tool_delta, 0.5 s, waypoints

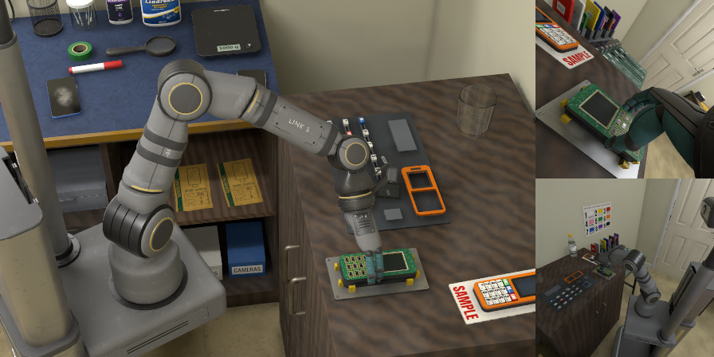R 175 1268 1056, 10 99 1, 13 0 -99, 54, tips 11 6 105, 17 72 105, 3 72 105. Base. Camera 1305, -1 70 71, 100 1 0

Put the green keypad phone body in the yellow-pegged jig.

R499499514501502500485t504541489i499473494m500485497 B501500500
